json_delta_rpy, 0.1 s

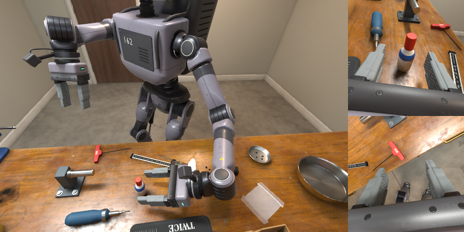R 500 121 188, 27 22 -94, 43 -90 -9, 64. L 499 429 47, 55 -79 -28, -82 -57 0, 66. Camera 625 624 497, -59 -48 -65, -64 77 2

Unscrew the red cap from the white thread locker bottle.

{"right": {"position": {"x": 0.0, "y": -0.1, "z": 0.0}}, "left": {"position": {"x": 3.5, "y": -5.5, "z": -2.5}, "rotation": {"roll": -0.5, "pitch": 0.0, "yaw": 0.0}}}
